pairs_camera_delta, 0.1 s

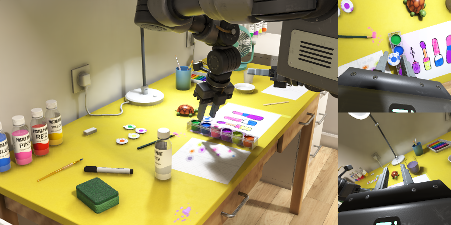R 283 -138 1397, -88 -13 45, 46 -6 88, 33. L 117 7 1297, -18 74 65, 88 -18 44, 35. Camera 591, 1 -92 -40

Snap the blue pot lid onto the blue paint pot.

R: position x=+0 y=+0 z=+0 rotation rx=+0.0 ry=-0.1 rz=+0.0 | L: position x=+14 y=+0 z=-1 rotation rx=-0.1 ry=+1.7 rz=+0.6 grip=-35
